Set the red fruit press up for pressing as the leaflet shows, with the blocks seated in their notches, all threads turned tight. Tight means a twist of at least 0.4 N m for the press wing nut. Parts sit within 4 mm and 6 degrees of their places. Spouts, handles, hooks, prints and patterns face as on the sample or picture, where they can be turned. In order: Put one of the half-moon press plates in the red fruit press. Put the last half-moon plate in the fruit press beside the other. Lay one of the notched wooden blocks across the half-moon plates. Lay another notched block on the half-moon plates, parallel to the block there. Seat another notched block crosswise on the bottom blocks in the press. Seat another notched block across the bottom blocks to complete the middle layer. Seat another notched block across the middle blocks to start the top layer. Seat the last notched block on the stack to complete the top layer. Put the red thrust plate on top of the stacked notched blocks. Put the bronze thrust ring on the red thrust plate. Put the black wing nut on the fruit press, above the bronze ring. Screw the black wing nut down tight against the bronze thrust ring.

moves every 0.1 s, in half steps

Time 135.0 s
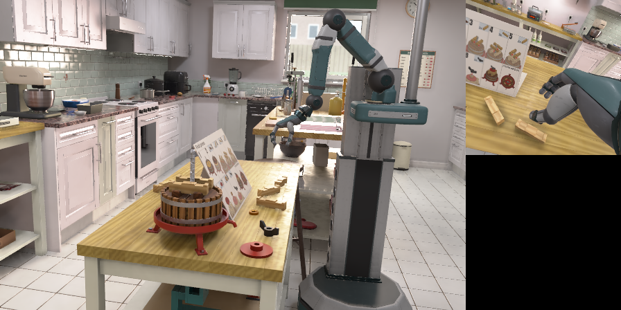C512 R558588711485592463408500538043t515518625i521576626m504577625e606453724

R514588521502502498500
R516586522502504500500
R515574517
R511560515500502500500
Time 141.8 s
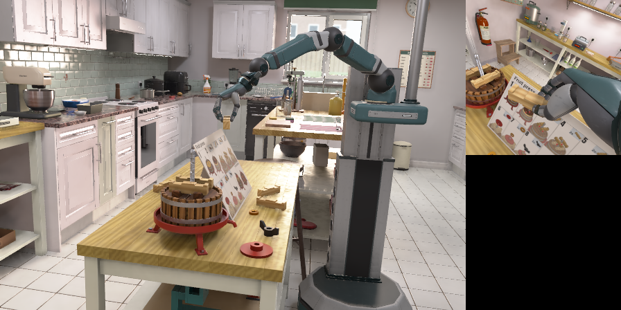C512 R496550633500593462400500499018t516531624i521564625m504564625e599474695

R487488483
R493494492
R500498498500500502500
hold
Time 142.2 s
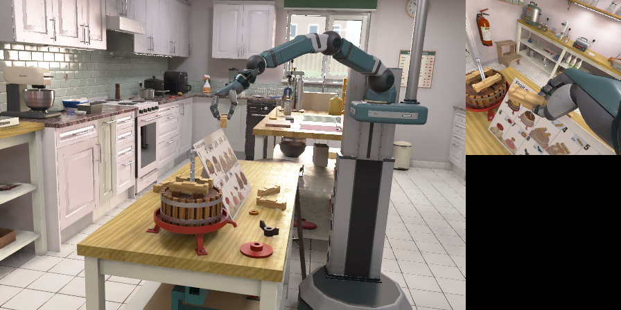C512 R494549631501593462400500499018t516531624i521564625m504564625e598477694

hold
hold
B501500501
B509500507
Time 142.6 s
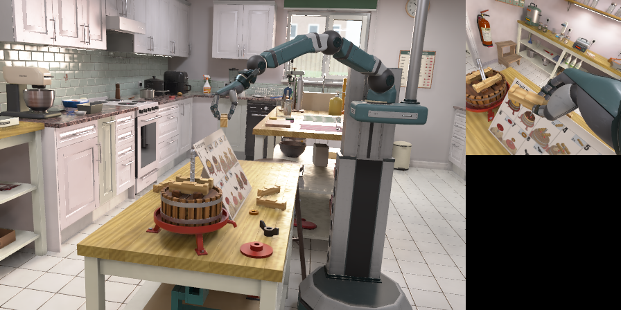C512 R495549630500592462400500498018t516531624i521564625m504564625e598476693

Rt502523492i500483494 B524500517
B540501527
R501504488 B550501534
B552502536
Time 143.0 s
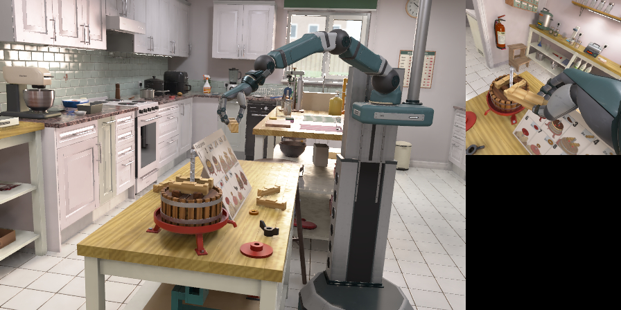C512 R504549598504593462401500490018t516530624i522563626m504564625e601477674

R501498502500500500500t502522492i498484494 B547501533
R501496504 B535501525
Rt502521493i498485495 B519500513
R497498508 B509500502
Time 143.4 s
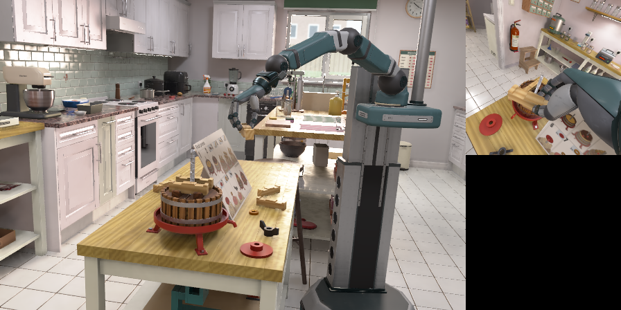C512 R512549575506593463401500484018t516530624i521564625m504564625e605477653

R498496510i499484494 B512500491
B524500482
B537499473
R499504491 B547499465
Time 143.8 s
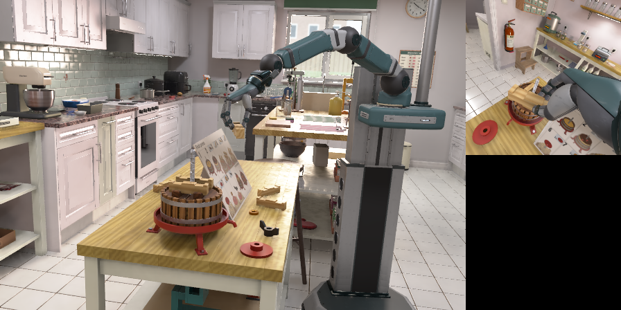C512 R506548574504592462401500488018t515530624i520563625m504564625e603476647

B556498460
B562498455
B565497452
B566497453
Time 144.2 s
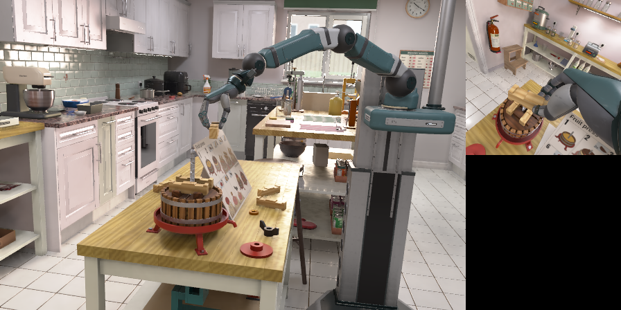C512 R486549571499593462400500503018t515530624i520563625m504564625e594477631

B565497454
B561498458
B554498462
B546498467
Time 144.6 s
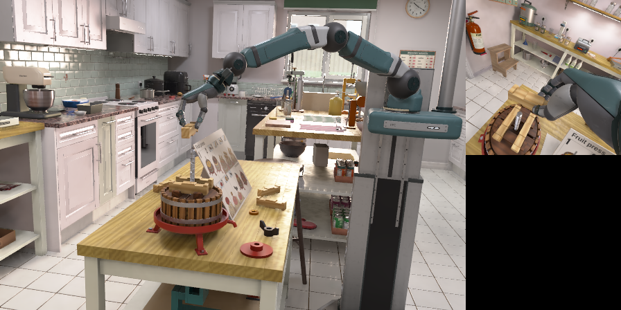C512 R469549569494593463401500515018t515530624i520563625m504564625e583477615

B535499474
B523499485
R504498500 B511499493
hold
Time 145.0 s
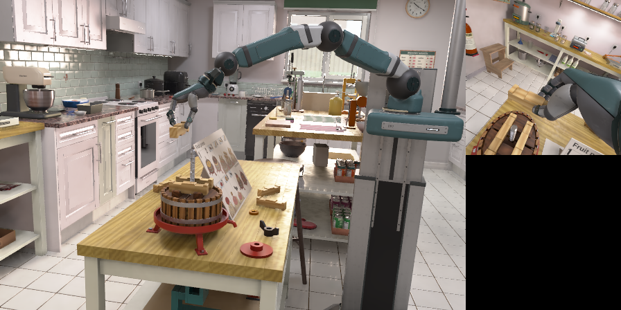C512 R463549569493593463402500519018t515530624i520563625m504564625e578477609

hold
hold
hold
B500500500
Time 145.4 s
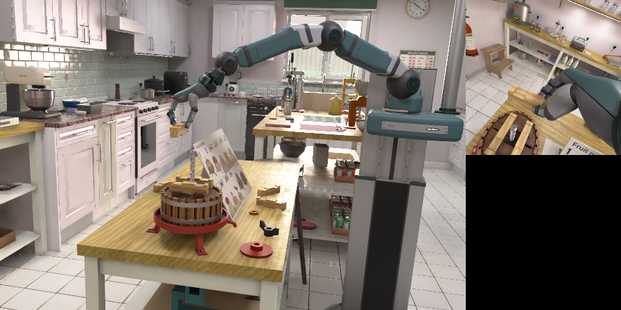C512 R463549569492593463402500519018t515530624i520563625m504564625e578477609

hold
hold
R500510500
R502524498
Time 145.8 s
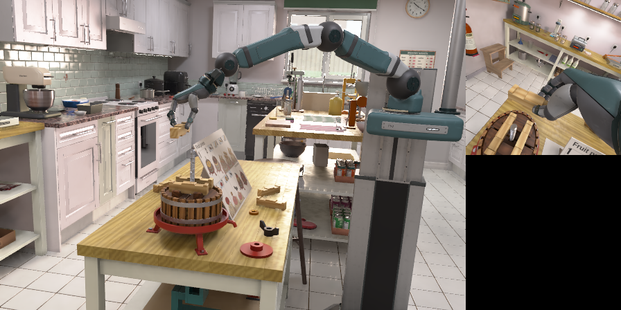C512 R463550569493593463402500519018t515530624i520563625m504564625e578477609

R502542498498500502500
R502556496
R504572494498500502500
R506580492498500504500
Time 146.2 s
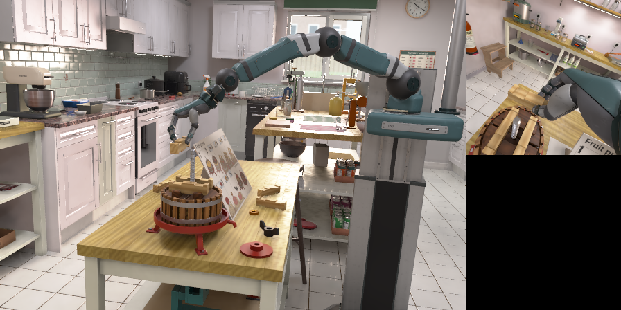C512 R464561568491592462402499520018t515530624i520563625m504564625e576481608

R506578490
R506568488500498502500
R506552488500498502500
R506538490
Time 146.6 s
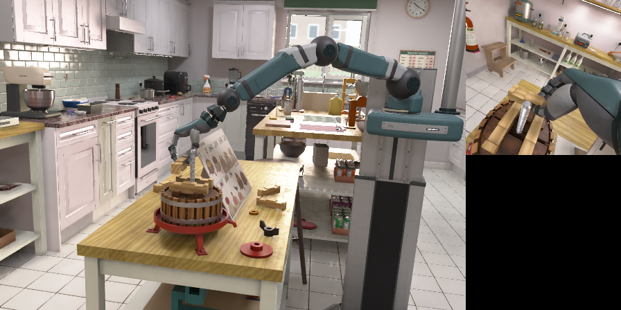C512 R465575566490592461402497518018t515530624i520563625m504564625e574489606

R506524492
R504514494500500500500
hold
hold
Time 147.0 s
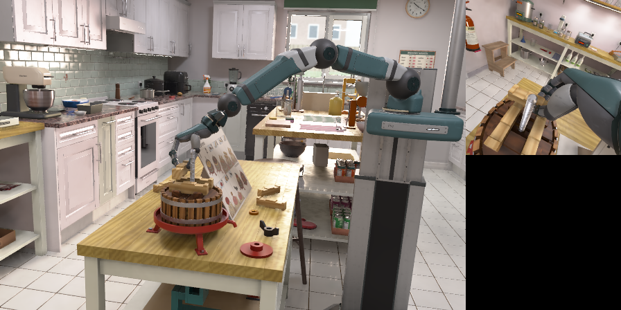C512 R466579564490592461402497518018t515530624i520563625m504564625e574491606

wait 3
R500502500
R500506500
R500510500
R500512500
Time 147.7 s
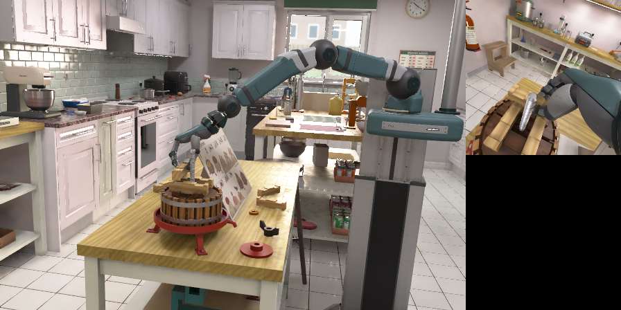C512 R465580565490592461402497518018t515530624i520563625m504564625e573492606

R500512500
R500510500500500500500
R500508500
R500510500
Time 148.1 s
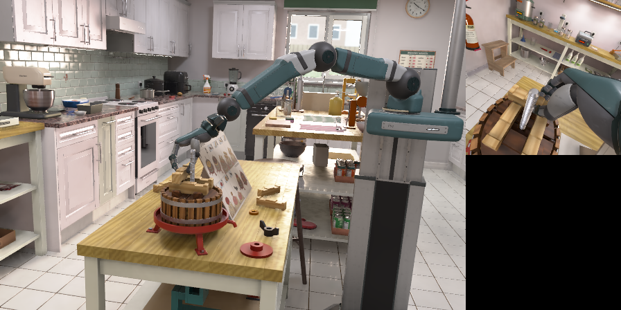C512 R465583565491592461402497518018t515530624i520563625m504564625e573493605

R500512500
R500510500
R500508500
Rt502522492i500485495m500494498
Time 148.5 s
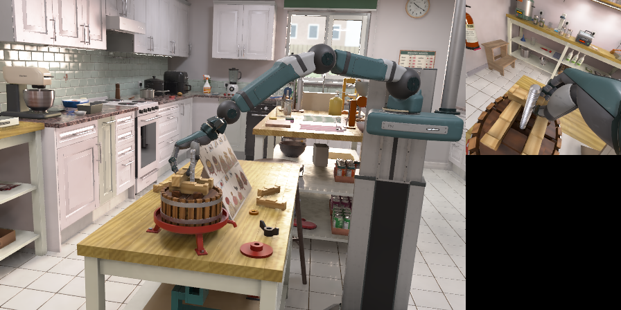C512 R465585565490592461402497518018t515530624i520563625m504564625e573495605

R502504500
hold
Rt502523491i500484494
Rm500494497
Rt501512497i500492498m500497499
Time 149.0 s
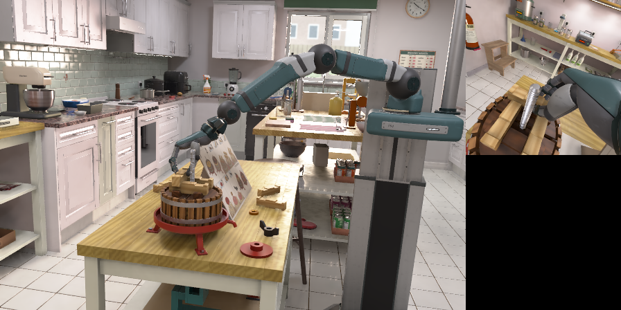C512 R465585565490592461402497518019t516530624i522564625m504564625e573495605

Rt500500501i499500500m500500501
Rt500498500i499502500m500502500
Rt500496500i499504500m500504500
Rt500493499i499507499m500507499
Ri500507500m500508501
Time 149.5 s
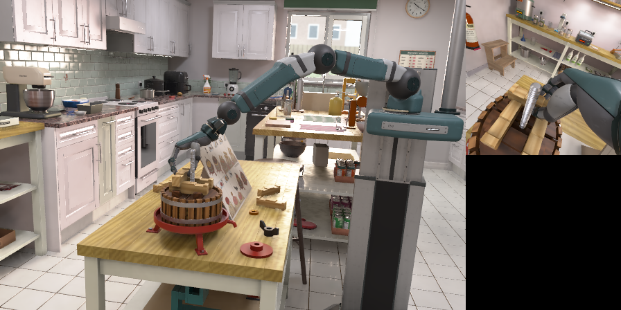C512 R466586565490592461402497518030t516524624i521569625m504569624e573495605

R500500500i500504500m500508501
Rt499499500
Rm500504500
Rm500499500
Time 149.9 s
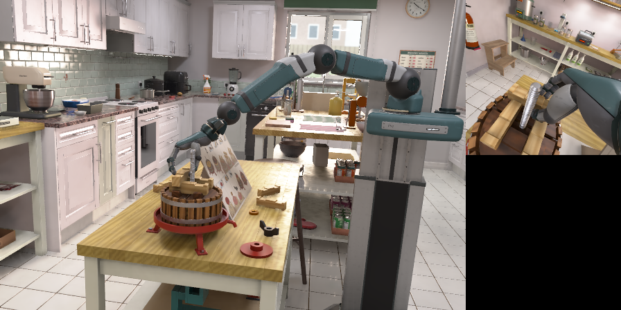C512 R466586565490592461402497518036t515522624i521572625m504575625e573495605

Rm500497500
hold
R500498500m500498500
R500494502m500498500
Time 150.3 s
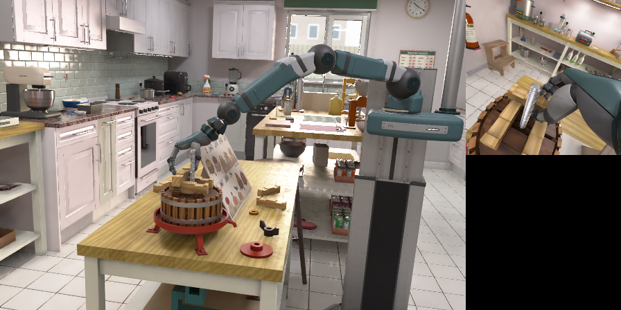C512 R465585565490592461402497518035t515522624i521572625m504572625e573495605

R502488506
R504478512
R506468520500502498500
R512458528500504498500
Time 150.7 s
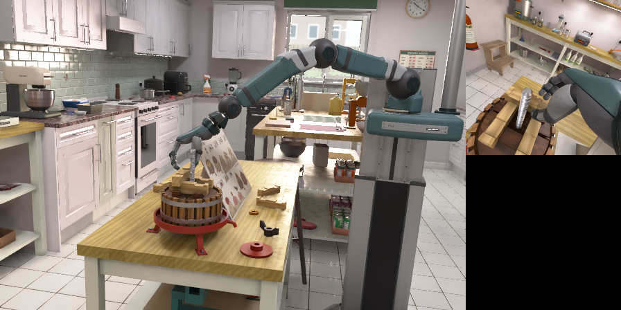C512 R466580568490592461402498519034t515522624i521572625m504571625e573491606

R520454540502504500500
R530452552502504500500
R540454564502506498500
R550460574504506498500
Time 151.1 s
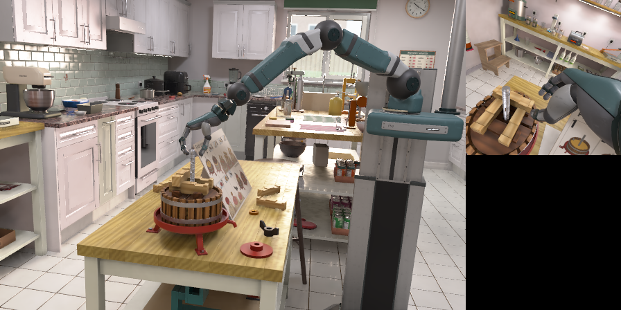C512 R473570580489592463403498523034t515522624i521572625m504571625e578476611

R558466582504506498500
R562468586504508498500
R564470588504510498500
R566470590504510496500
